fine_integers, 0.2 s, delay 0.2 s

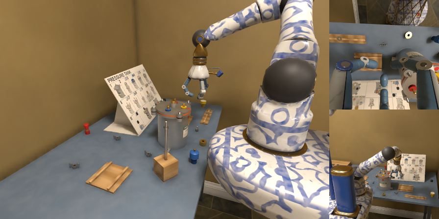R 325 -294 176, 0 1 -100, 49 87 1, 32, tips 0 -24 133, 21 12 133, -21 12 132. Base. Camera 201 533 453, 30 -88 -38, -95 -32 0
32533,-29379,17629,8006,30362,100,3222,0,-2397,13269,2092,1225,13257,-2092,1198,13239,0,0,0

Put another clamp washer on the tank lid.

30586,-39963,11339,8447,30194,17,3238,0,-2363,13274,2097,1232,13249,-2025,1171,13242,12,22,-1
